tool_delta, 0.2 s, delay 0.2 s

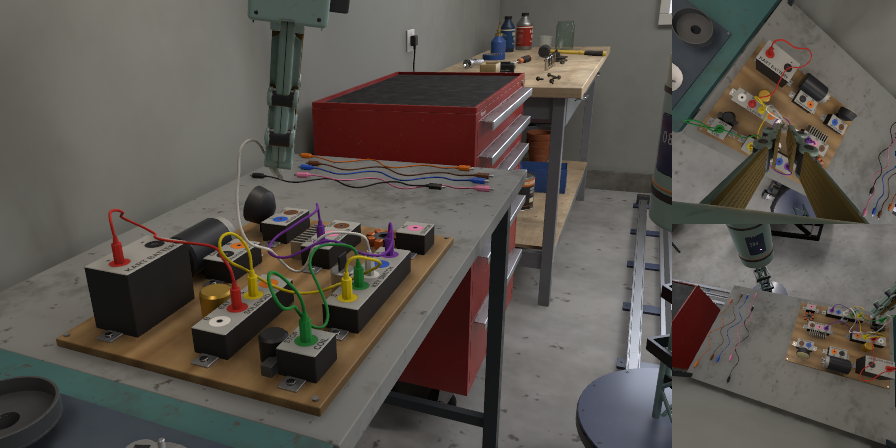R -75 170 742, -16 96 23, 1 -23 97, 11. Base. Camera 397, -2 34 94, 100 5 0

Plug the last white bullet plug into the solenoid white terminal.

R549401518503527536489 B500500500
